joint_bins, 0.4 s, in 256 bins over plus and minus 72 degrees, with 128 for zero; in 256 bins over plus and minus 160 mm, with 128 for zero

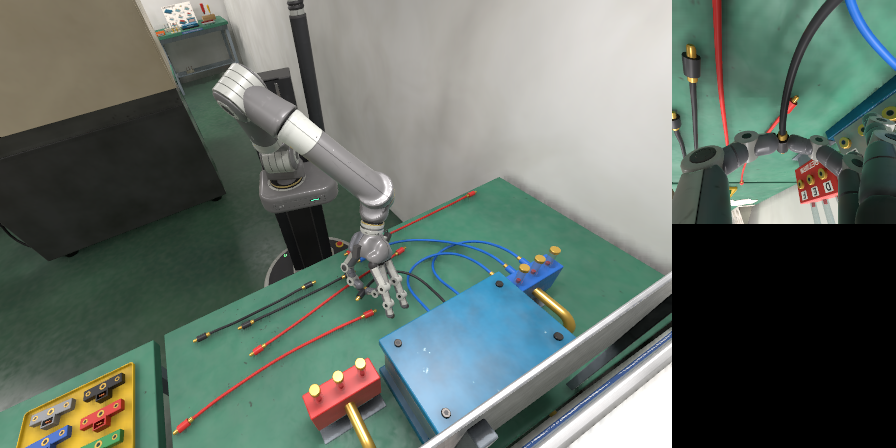R joints 12 33 53 114 -87 67 22, 583 181 89, 39 -25 -89, 74 66 14, 10, tips 0 -19 158, 30 108 170, 0 14 160, -30 102 172. Torso joints 682. Base. Camera 1047 119 811, -72 3 -70, 16 98 -12

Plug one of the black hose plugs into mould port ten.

143 127 137 136 124 94 114 0 128 129 127 128 126 130 128 126 126 128 126 130 128 128 128 128
